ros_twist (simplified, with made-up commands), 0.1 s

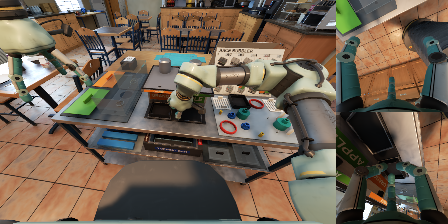R 486 -45 123, 40 8 -91, -43 89 -11, 23, tips 0 -20 146, 17 10 147, -17 10 147. L 403 322 320, 0 0 -100, 0 -100 0, 142, tips 0 82 147, 71 -41 147, -71 -41 147. Base. Camera 106 2 501, 69 0 -72, 0 -100 0

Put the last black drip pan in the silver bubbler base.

right_twist: {linear: {x: -0.040, y: -0.222, z: 0.010}, angular: {x: 0.08, y: 0.05, z: 0.69}}
right_gripper: {position: 0.024}
right_thumb: {thumb_x: 0.000, thumb_y: 0.000, thumb_z: 0.000}
right_index: {index_x: 0.000, index_y: 0.000, index_z: 0.000}
right_middle: {middle_x: 0.000, middle_y: 0.000, middle_z: 0.000}
left_twist: {linear: {x: 0.000, y: 0.000, z: 0.000}, angular: {x: 0.00, y: 0.00, z: 0.00}}
left_gripper: {position: 0.142}
left_thumb: {thumb_x: 0.000, thumb_y: 0.000, thumb_z: 0.000}
left_index: {index_x: 0.000, index_y: 0.000, index_z: 0.000}
left_middle: {middle_x: 0.000, middle_y: 0.000, middle_z: 0.000}
cmd_vel: {linear: {x: 0.000, y: 0.000}, angular: {z: 0.00}}
